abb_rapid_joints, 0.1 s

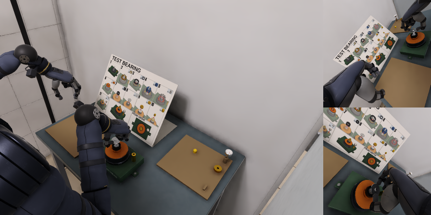R joints 13 11 -36 125 -13 -105 46, 444 -107 944, 0 0 -100, 97 -26 0, 17, tips 16 22 107, 18 63 107, 6 45 65, -10 42 58, -22 41 52. L joints 29 48 -27 120 58 -77 5, 485 196 1012, 0 0 -100, -77 63 0, 43, tips 15 -18 124, 24 -76 125, 7 -75 125, -10 -40 66, -21 -39 59. Torso joints 780. Base. Camera 20 -510 1568, 70 37 -62, 51 -86 6
T_ROB_R: MoveAbsJ [13.0,11.0,-35.7,124.9,-12.5,-105.3,46.4], vmax, fine, tool0;
T_ROB_R: g_MoveTo 17.0;
T_ROB_R: Set_thumb [16.2,22.1,106.9];
T_ROB_R: Set_index [18.4,63.4,107.3];
T_ROB_R: Set_middle [6.3,44.8,64.5];
T_ROB_R: Set_ring [-10.3,42.3,57.6];
T_ROB_R: Set_little [-21.7,41.4,51.9];
T_ROB_L: MoveAbsJ [28.9,47.7,-27.5,120.2,57.7,-77.1,4.9], vmax, fine, tool0;
T_ROB_L: g_MoveTo 43.0;
T_ROB_L: Set_thumb [15.1,-17.7,124.3];
T_ROB_L: Set_index [24.2,-76.2,125.4];
T_ROB_L: Set_middle [6.6,-75.3,124.8];
T_ROB_L: Set_ring [-9.8,-40.1,66.2];
T_ROB_L: Set_little [-21.0,-38.9,59.4];
Set_torso [779.9];
Set_base [0.0,0.0,0.0];

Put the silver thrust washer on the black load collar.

T_ROB_R: MoveAbsJ [11.5,11.8,-36.3,123.4,-12.8,-102.4,47.8], vmax, fine, tool0;
T_ROB_R: g_MoveTo 2.0;
T_ROB_R: Set_thumb [15.8,23.7,105.9];
T_ROB_R: Set_index [18.4,58.4,106.3];
T_ROB_R: Set_middle [6.3,44.9,64.5];
T_ROB_R: Set_ring [-10.6,41.7,57.5];
T_ROB_R: Set_little [-21.3,41.5,51.7];
T_ROB_L: MoveAbsJ [28.9,47.7,-27.4,120.3,57.7,-77.0,4.9], vmax, fine, tool0;
T_ROB_L: g_MoveTo 42.6;
T_ROB_L: Set_thumb [15.1,-18.1,124.3];
T_ROB_L: Set_index [24.2,-75.4,125.4];
T_ROB_L: Set_middle [6.6,-75.4,124.8];
T_ROB_L: Set_ring [-9.9,-40.1,65.6];
T_ROB_L: Set_little [-20.7,-38.8,59.5];
Set_base [0.1,0.0,0.0];
